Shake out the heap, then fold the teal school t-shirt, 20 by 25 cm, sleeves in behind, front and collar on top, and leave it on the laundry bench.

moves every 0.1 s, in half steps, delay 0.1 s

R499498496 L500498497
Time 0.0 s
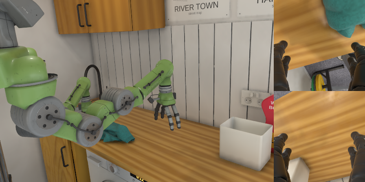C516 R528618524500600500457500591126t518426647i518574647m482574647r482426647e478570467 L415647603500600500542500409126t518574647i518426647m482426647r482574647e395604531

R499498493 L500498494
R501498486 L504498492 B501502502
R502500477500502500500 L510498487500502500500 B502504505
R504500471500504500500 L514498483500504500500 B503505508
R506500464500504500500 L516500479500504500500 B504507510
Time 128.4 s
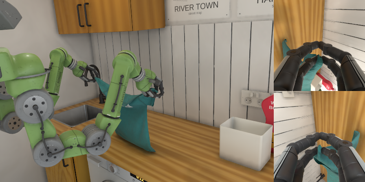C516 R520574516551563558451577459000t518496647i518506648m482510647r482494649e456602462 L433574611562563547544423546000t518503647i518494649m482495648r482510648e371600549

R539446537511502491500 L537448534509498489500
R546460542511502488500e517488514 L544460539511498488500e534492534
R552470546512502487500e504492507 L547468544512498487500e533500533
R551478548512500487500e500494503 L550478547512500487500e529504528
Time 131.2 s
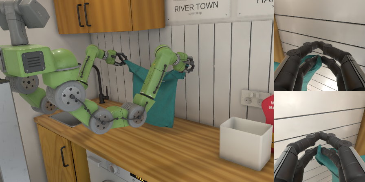C516 R567562581559537572471593476000t518496647i518506648m482509646r482493649e489597504 L473562669568538563523408531000t518503647i518494649m482495648r482510648e399595585

B515501505
hold
hold
hold
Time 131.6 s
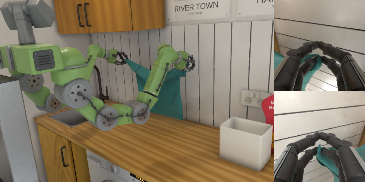C516 R568562585558537573471593476000t518496647i518506648m482509646r482493649e491597508 L473562672568537563522407531000t518503647i518494649m482495648r482510648e401595588

hold
hold
hold
hold
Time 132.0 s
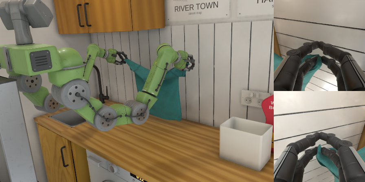C516 R568562584558537573471593476000t518496647i518506648m482509646r482493649e491597508 L473562672568537563522408531000t518503647i518494649m482495648r482510648e401595588

hold
hold
hold
hold
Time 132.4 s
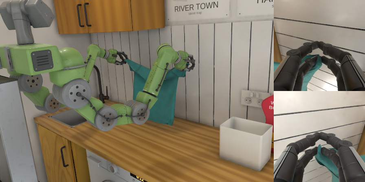C516 R568562584558537573471593476000t518496647i518506648m482509646r482493649e491597508 L473562672568537563522407531000t518503647i518494649m482495648r482510648e401595588

hold
hold
hold
hold
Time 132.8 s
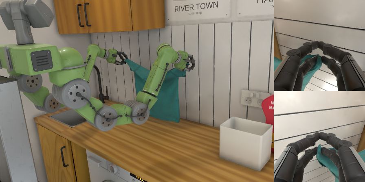C516 R568562585558537573471593476000t518496647i518506648m482509646r482493649e491597508 L473562672568537563522407531000t518503647i518494649m482495648r482510648e401595588

hold
hold
hold
hold
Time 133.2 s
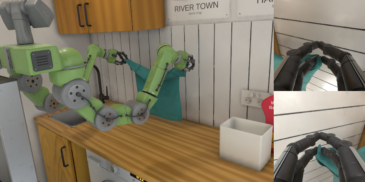C516 R568562584558537573471593476000t518496647i518506648m482509646r482493649e491597508 L473562672568537563522407531000t518503647i518494649m482495648r482510648e401595588

hold
hold
hold
hold
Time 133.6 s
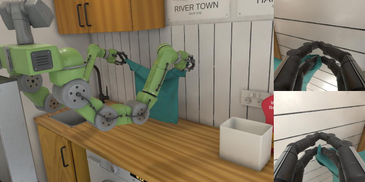C516 R568562584558537573471593476000t518496647i518506648m482509646r482493649e491597508 L473562672568537563522407531000t518503647i518494649m482495648r482510648e401595588

hold
hold
hold
hold
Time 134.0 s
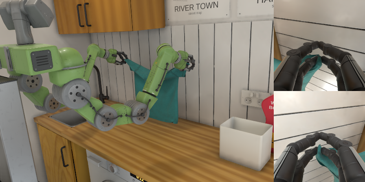C516 R568562584558537573471593476000t518496647i518506648m482509646r482493649e491597508 L473562672568537563522407531000t518503647i518494649m482495648r482510648e401595588

hold
hold
hold
hold
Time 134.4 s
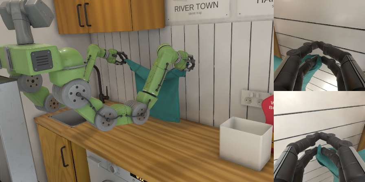C516 R568562584558537573471593476000t518496647i518506648m482509646r482493649e491597508 L473562672568537563522407531000t518503647i518494649m482495648r482510648e401595588

hold
hold
hold
hold
